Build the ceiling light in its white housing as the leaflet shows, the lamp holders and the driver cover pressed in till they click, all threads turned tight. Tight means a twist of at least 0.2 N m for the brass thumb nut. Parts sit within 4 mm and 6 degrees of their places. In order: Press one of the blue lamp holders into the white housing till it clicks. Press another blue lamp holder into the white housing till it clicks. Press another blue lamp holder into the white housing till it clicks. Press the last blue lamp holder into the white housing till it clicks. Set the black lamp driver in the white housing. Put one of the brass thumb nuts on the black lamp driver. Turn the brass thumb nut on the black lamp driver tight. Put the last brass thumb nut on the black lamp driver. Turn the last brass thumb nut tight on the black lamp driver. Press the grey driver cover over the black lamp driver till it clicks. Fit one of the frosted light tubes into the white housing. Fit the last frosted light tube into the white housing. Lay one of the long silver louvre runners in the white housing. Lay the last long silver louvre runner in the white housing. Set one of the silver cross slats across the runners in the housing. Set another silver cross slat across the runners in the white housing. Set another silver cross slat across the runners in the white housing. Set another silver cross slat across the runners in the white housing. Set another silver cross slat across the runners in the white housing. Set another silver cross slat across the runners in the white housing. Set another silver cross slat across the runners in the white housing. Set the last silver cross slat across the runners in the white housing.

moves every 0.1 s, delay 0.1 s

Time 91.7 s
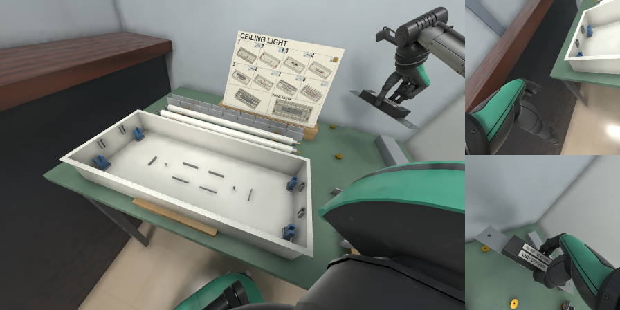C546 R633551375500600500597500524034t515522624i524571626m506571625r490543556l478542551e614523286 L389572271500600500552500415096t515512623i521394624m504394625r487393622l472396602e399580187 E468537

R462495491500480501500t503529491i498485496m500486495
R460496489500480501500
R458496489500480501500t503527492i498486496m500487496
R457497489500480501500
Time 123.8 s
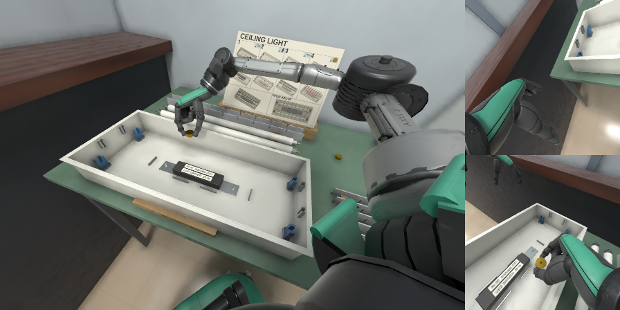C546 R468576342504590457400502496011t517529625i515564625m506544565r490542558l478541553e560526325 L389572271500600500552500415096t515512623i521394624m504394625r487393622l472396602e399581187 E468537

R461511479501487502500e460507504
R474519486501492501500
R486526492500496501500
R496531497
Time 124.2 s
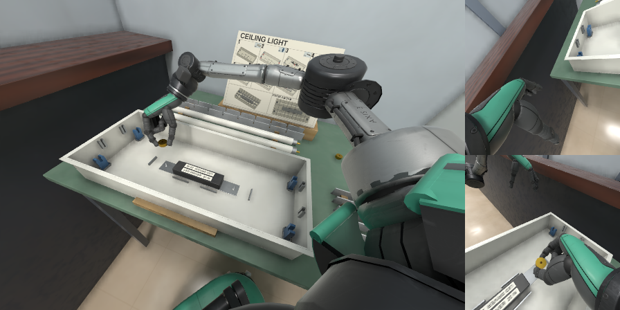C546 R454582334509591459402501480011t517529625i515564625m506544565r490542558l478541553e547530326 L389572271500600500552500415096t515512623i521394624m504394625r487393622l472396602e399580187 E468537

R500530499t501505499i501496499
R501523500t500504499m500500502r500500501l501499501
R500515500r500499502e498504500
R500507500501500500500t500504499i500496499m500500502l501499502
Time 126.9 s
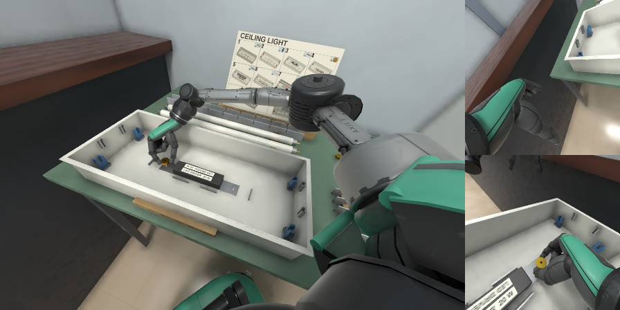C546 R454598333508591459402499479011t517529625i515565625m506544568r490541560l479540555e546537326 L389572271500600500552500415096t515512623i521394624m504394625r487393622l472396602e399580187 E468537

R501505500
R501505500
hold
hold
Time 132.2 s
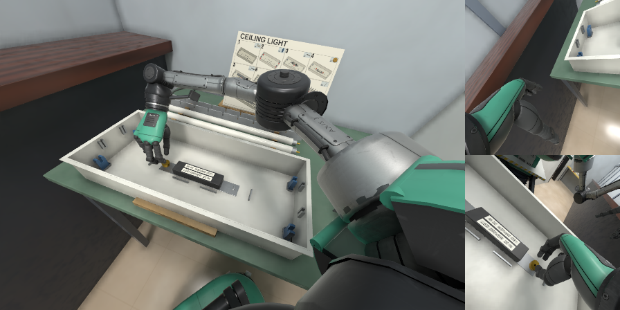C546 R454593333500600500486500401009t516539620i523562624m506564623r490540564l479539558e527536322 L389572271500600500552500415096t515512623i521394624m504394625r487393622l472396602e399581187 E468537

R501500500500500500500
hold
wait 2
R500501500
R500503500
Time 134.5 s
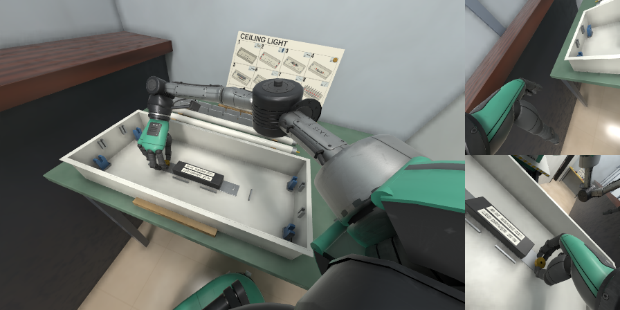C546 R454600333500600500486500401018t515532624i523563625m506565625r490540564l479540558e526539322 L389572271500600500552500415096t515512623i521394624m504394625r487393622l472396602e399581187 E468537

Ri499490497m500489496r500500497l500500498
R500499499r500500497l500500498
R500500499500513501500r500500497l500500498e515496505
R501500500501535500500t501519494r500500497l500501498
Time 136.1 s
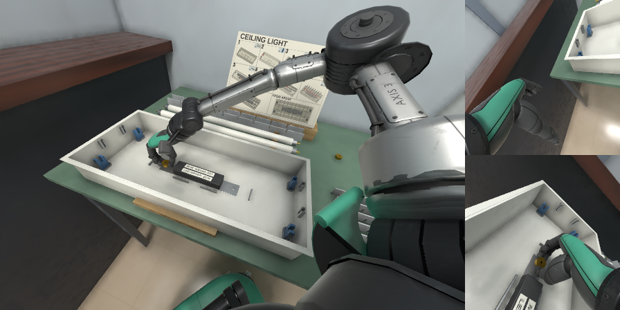C546 R454600332499600500403499525017t515532624i523563625m507565625r490542556l478542551e553513323 L389572271500600500552500415096t515512623i521394624m504394625r487393622l472396602e399581187 E468537

hold
R501500499500512499500e502508503
R500500499500525499500e503516504 Le500500500
R500500499500532499500e502524506
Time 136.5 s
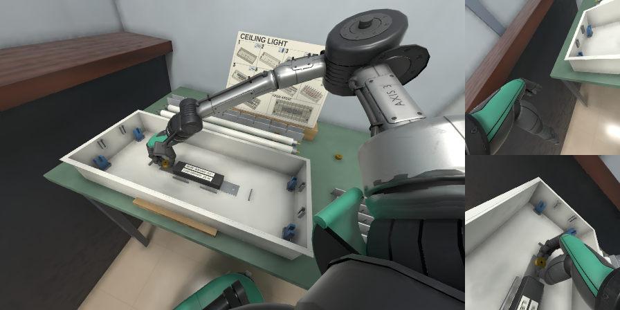C546 R454600332500600499409500540017t515532624i523563625m507565625r490542556l478542551e553516323 L389572271500600500552500415096t515512623i521394624m504394625r487393622l472396602e399581187 E468537

R499500499501537499500
R499500499501547499500
R499500499501555500500
R499500499501558500500
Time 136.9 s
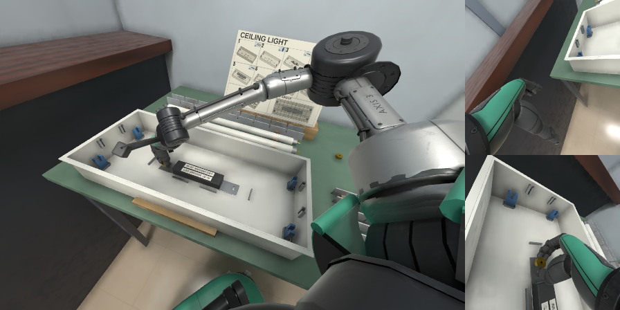C546 R454600332499600499451500587017t515532624i523563625m507565625r490542556l478542551e545521325 L389571271500600500552500415096t515512623i521394624m504394625r487393622l472396602e399580187 E468537

R499499499501559499500e449508494
R499499499501559498500e447508490
R499499499501548498500e455503488
R500499499500526498500
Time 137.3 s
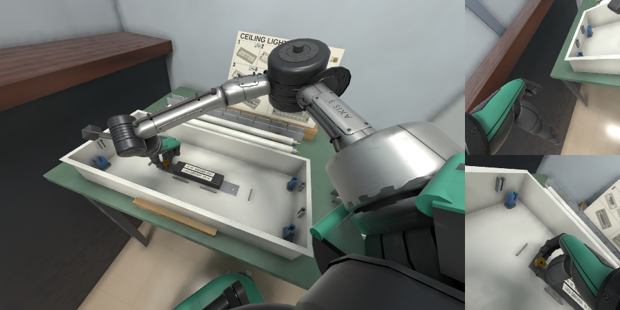C546 R453600332499600500527500596017t516532624i523563625m507565625r490542556l478542551e526525321 L389572271500600500552500415096t515512623i521394624m504394625r487393622l472396602e399581187 E468537

R500499499500508499500
hold
hold
R499499499500523500500
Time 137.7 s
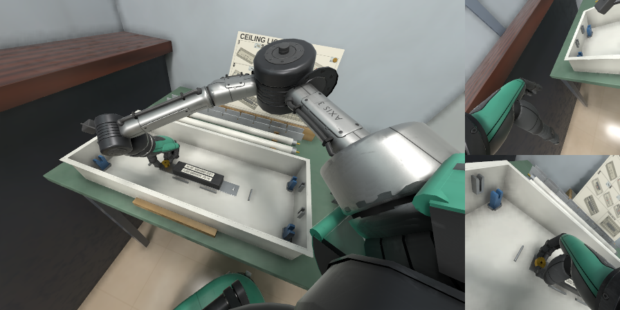C546 R453600332500600500534500594017t516532624i523563625m507565625r490542556l478542551e524525321 L389572271500600500552500415096t515512623i521394624m504394625r487393622l472396602e399581187 E468537

R498499500500547500500e468515488
R498499500500557499500
R498499500500554499500
R499499499500535500500
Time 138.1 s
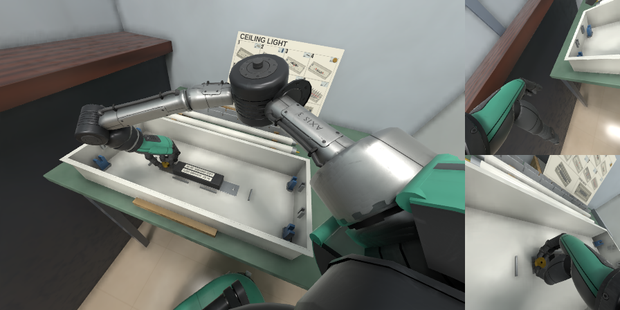C546 R453601333500600500587500548017t515532624i523563625m507565625r490542556l478542551e512532315 L389572271500600500552500415096t515512623i521394624m504394625r487393622l472396602e399581187 E468537

R499499499500514500500
hold
hold
Rt501513495i499493498m499491496
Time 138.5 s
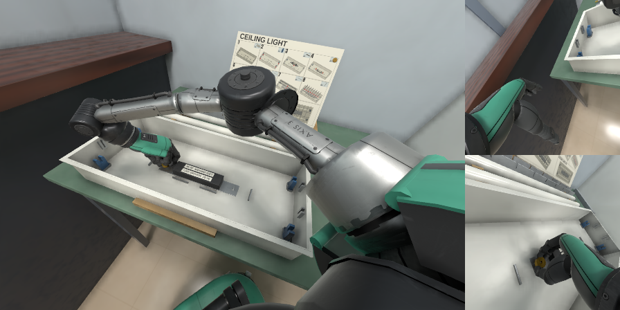C546 R453601333500600500593500537017t516532624i523564625m507565625r490542556l478542551e510534314 L389572271500600500552500415096t515512623i521394624m504394625r487393622l472396602e399581187 E468537

R500498499500496500500t500505499i500498500m500497499
R500498499500476501500t500499500i500501500m500501500e512487507
R501498500500454501500t500498500
R501498500500443500500t500498500i500501500m500501500
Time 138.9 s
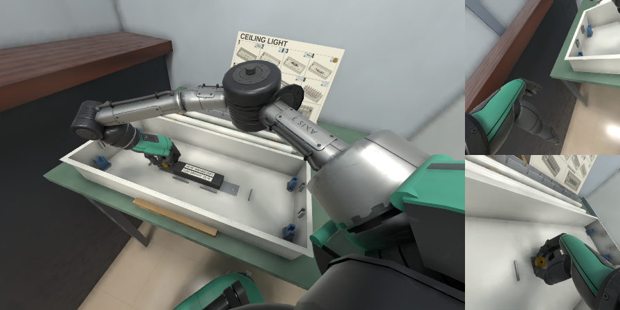C546 R453600333499600500576500565021t516531624i524565625m506567626r490542556l478542551e515530317 L389572271500600500552500415096t515512623i521394624m504394625r487393622l472396602e399581187 E468537

R501499499500441500500t499498500i500502500m500502500e537479514
R501500499500441500500t499495500i500504500m500504500r500499501l500499501
R501500500499441500500i500504500r500497503e545483511
R501500500499441500500t500496500i500502500r500498506l501498505
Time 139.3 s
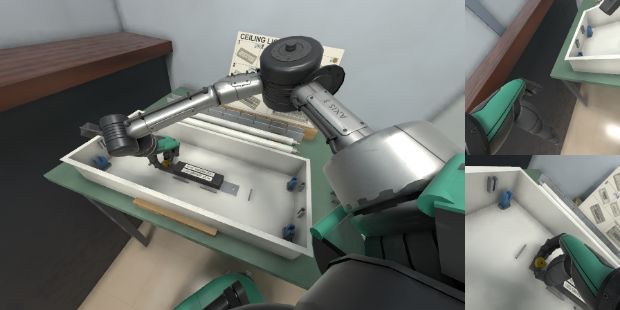C546 R453600333500600500500500600029t515526624i524569625m506570626r490541557l478541551e531522323 L389572271500600500552500415096t515512623i521394624m504394625r487393622l472396602e399581187 E468537

R501499500499441501500t500498500l501499504e551495507
R501499500499441501500l501499506
R501499501500445501500r500500502e541499501
R501499501500465502500r500500502l500499503
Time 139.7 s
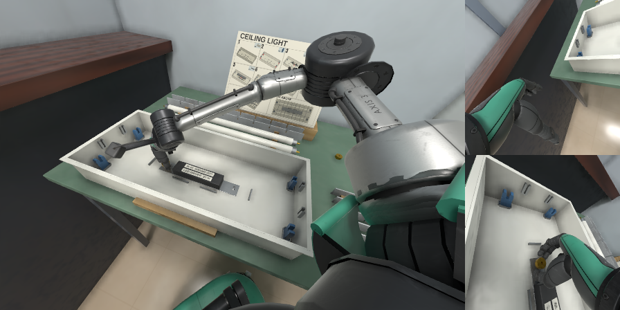C546 R453600332501600500426501567031t515524624i524570625m506571626r490540563l479539558e550521325 L389572271500600500552500415096t515512623i521394624m504394625r487393622l472396602e399581187 E468537

R500499502500487502500r500500502
Rr500500502l500500501
R500500501r500500502
hold
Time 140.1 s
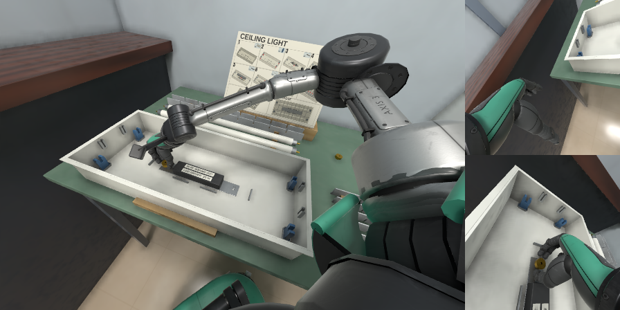C546 R453600333499600501418499558031t515524624i524570625m506571626r490540566l478539559e553521325 L389572271500600500552500415096t515512623i521394624m504394625r487393622l472396602e399581187 E468537

hold
R501500500499487499500e501492498
R501500500499474499500 Le500500500
R500498501500468500500e505495499
R501501502500468501500 Le499502501
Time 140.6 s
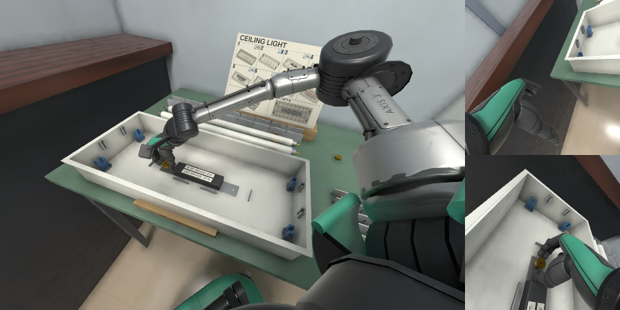C546 R453600333501600500407501537031t515524624i524570625m506571626r490540566l478539559e554519324 L389572271500600500552500415096t515512623i521394624m504394625r487393622l472396602e399581188 E468537

R499498503500468501500e511523503
R499497501499468501500e509540505
R502502499499468500500
R501500500500463501500
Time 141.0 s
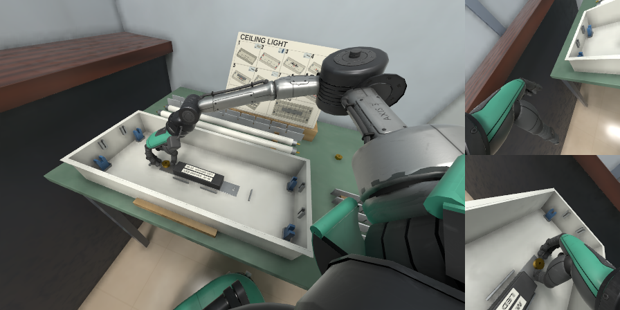C546 R453600333500600500400500492031t515524624i524570625m506571626r490540566l478539559e557530326 L389572271500600500552500415096t515512623i521394624m504394625r487393622l472396602e399581187 E468537

R500499501500456501500
R500500500499451500500e467520501
R500500500499446500500
R499499500500442500500
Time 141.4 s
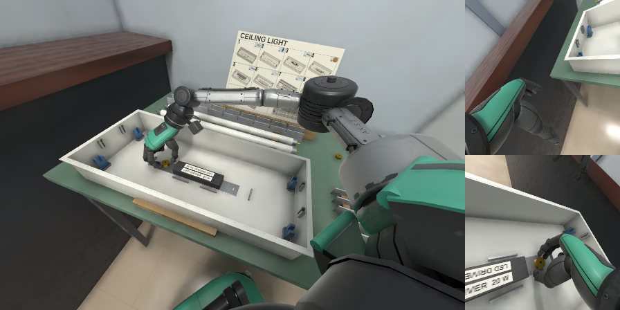C546 R454600333500600500425500434031t515524624i524570625m506571626r490540566l478539559e545539326 L389572271500600500552500415096t515512623i521394624m504394625r487393622l472396602e399580187 E468537

R499500500500440500500e436505488
R499499500500440500500
R500499500501440500500
R500499499501447499500
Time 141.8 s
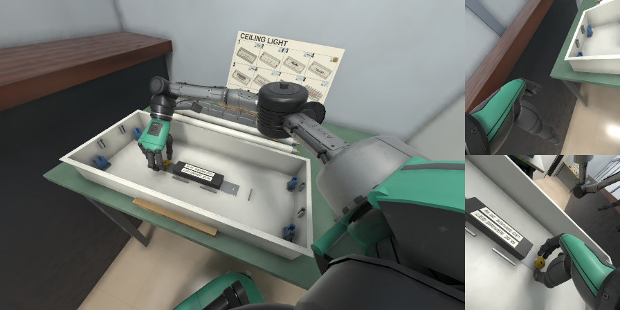C546 R454600333498600499500499400031t515524624i524570625m506571626r490540566l478539559e519541319 L389572271500600500552500415096t515512623i521394624m504394625r487393622l472396602e399580187 E468537

R500499499501469498500
R501499500501489498500
R502499502502498499500
hold
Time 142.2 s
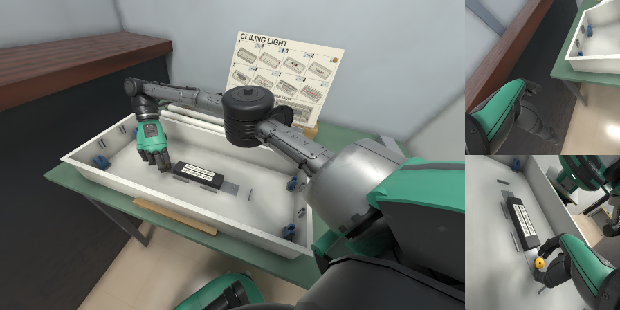C546 R454600333500600499537499407031t515524624i524570625m506571626r490540566l478539559e511541315 L389572271500600500552500415096t515512623i521394624m504394625r487393622l472396602e399580187 E468537

hold
hold
R499501501m500498499
Rt500504500i500496500m500494499
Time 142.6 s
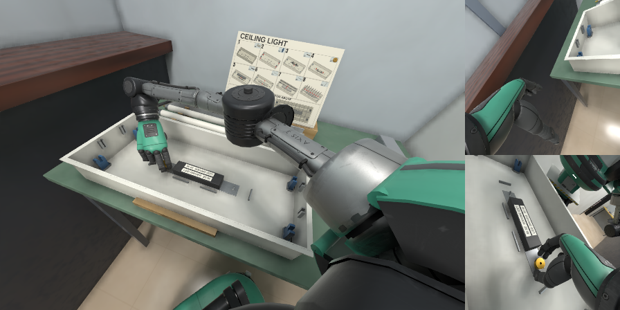C546 R454600333500600500537500407031t515524624i524570625m506571626r490540566l478539559e511541315 L389572271500600500552500415096t515512623i521394624m504394625r487393622l472396602e399580187 E468537

R500501501m500495500
R500501500500504500500i500496500m500496500
R500501500500524500500t500503500i500496500m500501500e521497512
R501501501501545500500t500503500i500501500
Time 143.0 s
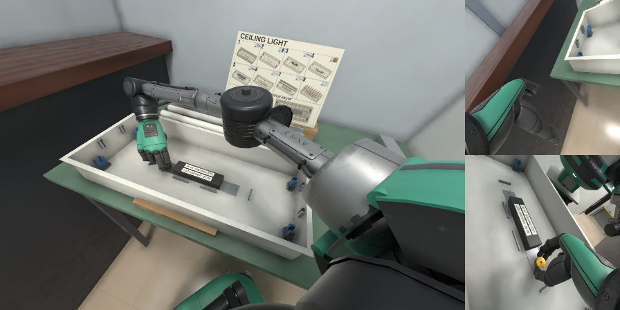C546 R453600333500600500532500405023t515528624i524566625m506566625r490540566l478539559e514541316 L389572271500600500552500415096t515512623i521394624m504394625r487393622l472396602e399580187 E468537

R502500501501557500500t500503500i500501500
R502499500500560501500t500503500e568498522
R501499499499561501500i500497499m500498499
R501498499500560501500t501509497i499493498m500494498r500501498l500500498e563490508
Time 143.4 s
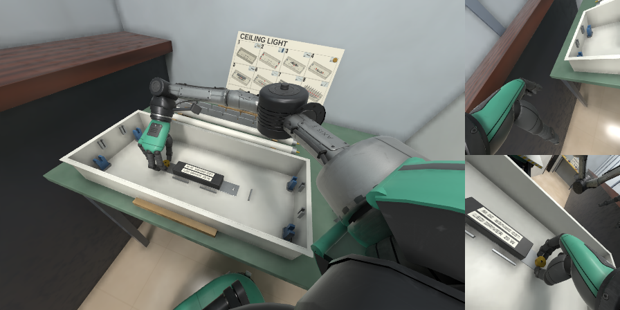C546 R454601334501600501455501411022t515531624i524567626m506568625r490540566l478539559e539540325 L389572271500600500552500415096t515512623i521394624m504394625r487393622l472396602e399581187 E468537

R500499499500557501500t502517494i498489497m499491497r500500497l501500497
R500498498500554501500t503519493i498489497m499491497r500500497e540476500
R500498498500547502500r500500497l501501497e526469498
R500498498500538502500r500500497
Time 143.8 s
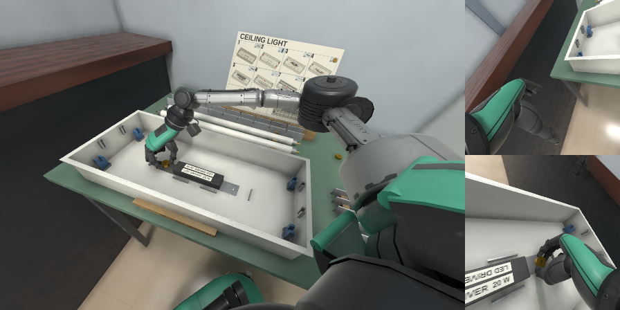C546 R454601333501600500404501470017t514532623i524565625m506564624r490540563l479539557e556531326 L389572271500600500552500415096t515512623i521394624m504394625r487393622l472396602e399580187 E468537

R499498499500533501500i499489497r500500497l500500498
R499498499500533500500r500500497l500500498e495467496
R499498499500533500500
R499498499501532499500r500501497l500501498
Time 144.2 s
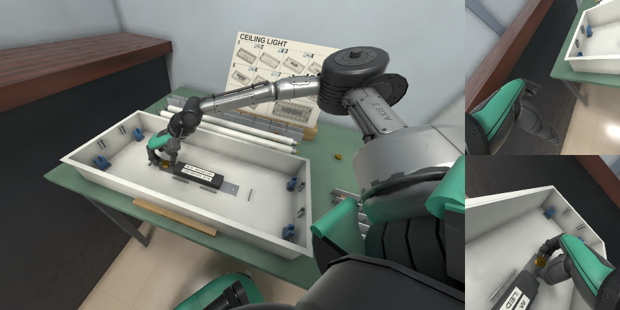C546 R454601333500600500402500519017t514532623i524564625m506564624r490540559l479540554e555519324 L389572271500600500552500415096t515512623i521394624m504394625r487393622l472396602e399581187 E468537

R499498499501532499500
R498498499501536500500
R498498499501547500500t505519494r499501499l500501499e474499500
R497498500501556499500
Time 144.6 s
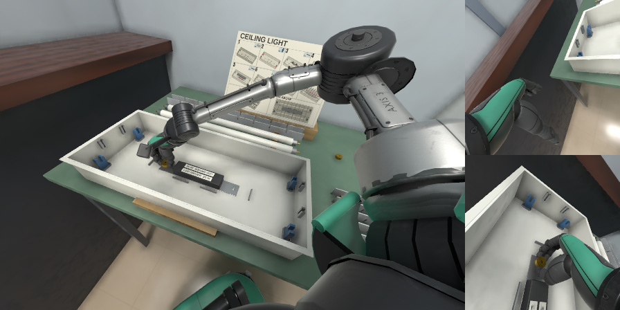C546 R454601332500600499423500564017t513532623i525564625m506564624r490541557l478541552e549519324 L389572271500600500552500415096t515512623i521394624m504394625r487393622l472396602e399580187 E468537

R497498500501559499500e452503497
R497498500501560499500t505520493r500502499e448506494
R497498500501560499500
R497497500501560498500e450514488
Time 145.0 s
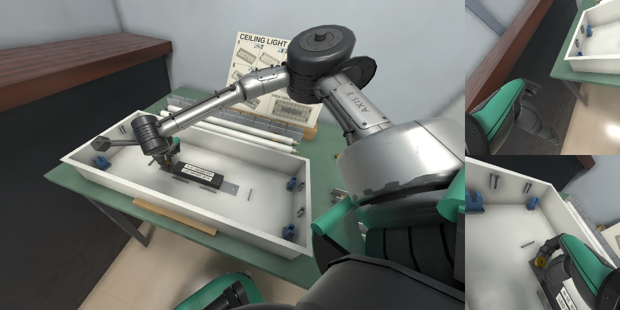C546 R453601332499600499496501600017t513532624i524564625m505563624r490543556l478542551e530521322 L389572271500600500552500415096t515512623i521394624m504394625r487393622l472396602e399580187 E468537

R498497500501560498500
R498497501501560499500e459519485
R498497501501560499500t507520493
R499497500500551499500
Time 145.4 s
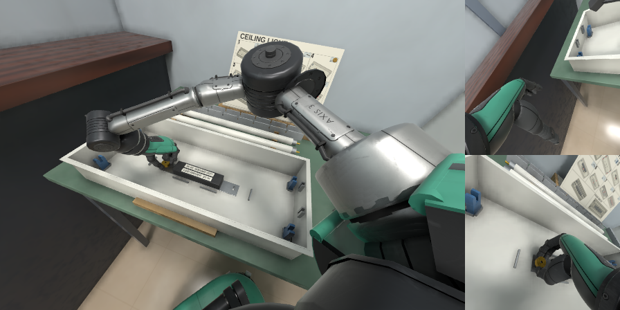C546 R453601333499600500573501568017t513532624i524564625m505564624r490543556l478542551e514529316 L389572271500600500552500415096t515512623i521394624m504394625r487393622l472396602e399580187 E468537

R500497500500529499500
R500497500500510499500
hold
hold
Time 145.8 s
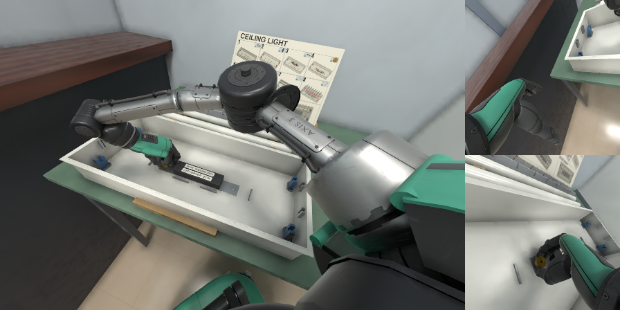C546 R453601333500600501593500538017t514533624i525565625m505564624r490543556l478542551e510532314 L389572271500600500552500415096t515512623i521394624m504394625r487393622l472396602e399580187 E468537

Rt504511496i498493498m500496498
R500497501t500502500i500499500m500499500
Rt500499500i500501500m500501500
Rt500499500i500501500m500501500
Rt501499500i500502500m500502500
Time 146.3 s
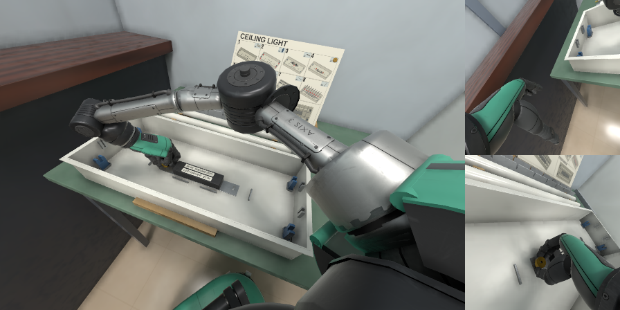C546 R453600333500600501593500538021t513530624i524566625m505566625r490543556l478542551e510532314 L389572271500600500552500415096t515512623i521394624m504394625r487393622l472396602e399581187 E468537

Rt501498500i500503500m500502500
Rt501494500i500504500m500505500r500498502l500499502
Rt501494500r500497504l501498503
Rm501503500r500498507l501497504
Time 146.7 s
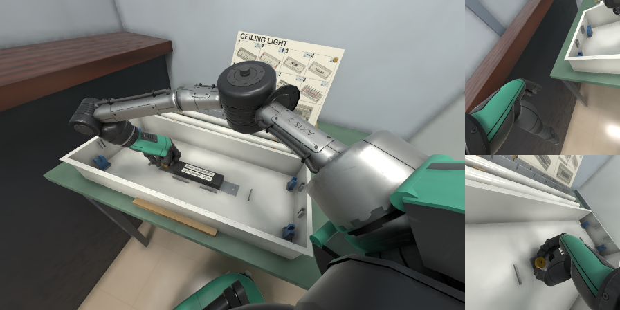C546 R453600333500600500593500538030t514525624i524570626m505570625r490541558l478541553e510532314 L389572271500600500552500415096t515512623i521394624m504394625r487393622l472396602e399581187 E468537

Rm501502501l501499505
R501500500499492500500i499500500m501502501r500499503e504493502
R501499500499470500500r500500502l500500503
R501499500500450500500m501500500r500500502
